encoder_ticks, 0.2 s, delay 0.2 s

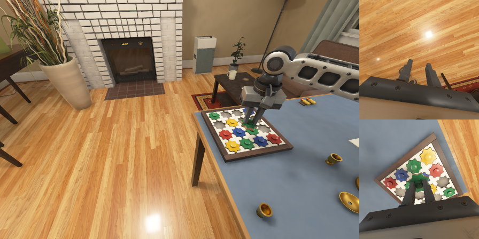R joints 83 66 -80 103 87 -93 57, 431 -330 116, 0 0 -100, 35 94 0, 20. L joints 88 77 -90 61 -89 88 40, 405 609 99, 0 0 -100, 84 -55 0, 34. Torso joints 370. Base. Camera 123 -15 449, 73 -13 -67, -18 -98 0
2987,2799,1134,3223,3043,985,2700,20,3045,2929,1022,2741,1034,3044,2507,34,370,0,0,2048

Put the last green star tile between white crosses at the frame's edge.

2987,2804,1136,3229,3044,985,2701,0,3046,2927,1023,2741,1034,3045,2509,34,370,19,0,2066
